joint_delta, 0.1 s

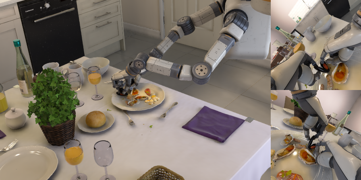R joints 66 -13 -97 44 -149 26 -109, 546 221 3, 14 35 -93, 88 39 28, 0, tips 32 78 95, 28 109 122, 5 40 64, -10 38 59, -22 38 55. L joints 39 42 -24 77 56 -59 -17, 575 289 49, 13 3 -99, -92 39 -11, 3, tips 16 -34 122, 17 -60 123, 6 -44 64, -10 -42 57, -22 -42 52. Torso joints 494. Camera 177 1730 892, 19 -85 -49, -98 -18 -7

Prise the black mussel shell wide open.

R500500500501499500501500t501500500i500499500m500500500r500499500l500500500 L500500500499502500497498t500498500i500502499m500500500r500500499l500500500
